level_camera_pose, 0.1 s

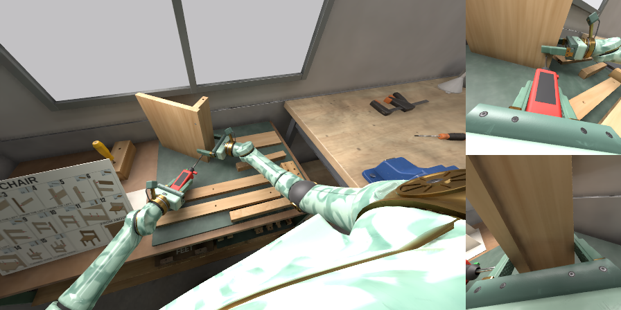R -129 530 510, -90 17 40, 40 -2 92, 95. L -196 553 323, 37 31 88, 92 -3 -38, 42. Base. Head -27 50. Camera 625, 0 77 64, 100 0 0
R468632377410517540540498592095 L451638331537531588592497462042 B500500500 E500500

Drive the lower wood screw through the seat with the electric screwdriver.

R466633376409517538539500592055 L452638333537532587592499462032
